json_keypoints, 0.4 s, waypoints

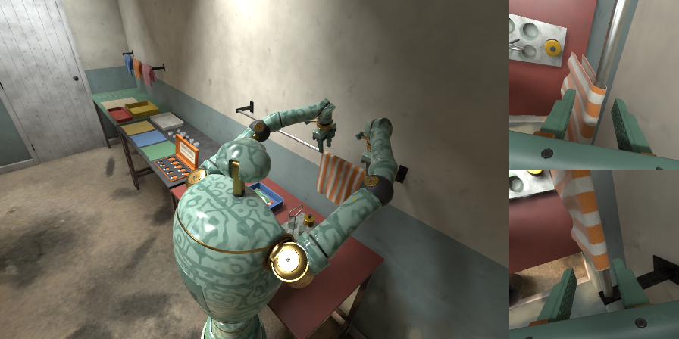R 619 -155 509, 29 -1 -96, 96 -2 29, 45. L 630 93 509, 29 0 -96, 96 -2 29, 45. Base. Camera -332 -506 1084, 55 63 -55, 76 -65 2
{"right": {"points": [584.4, -153.6, 624.0, 587.8, -154.3, 499.8, 649.7, -155.8, 518.3]}, "left": {"points": [595.1, 92.3, 624.3, 660.7, 92.2, 518.7, 598.8, 93.5, 500.1]}, "base": [0.0, 0.0, 0.000]}

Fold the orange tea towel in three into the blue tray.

{"right": {"points": [607.0, -154.8, 548.6, 611.0, -155.6, 424.4, 672.8, -157.0, 443.2]}, "left": {"points": [619.4, 91.4, 548.9, 685.2, 90.7, 443.5, 623.3, 92.6, 424.7]}, "base": [0.0, -0.1, 0.000]}
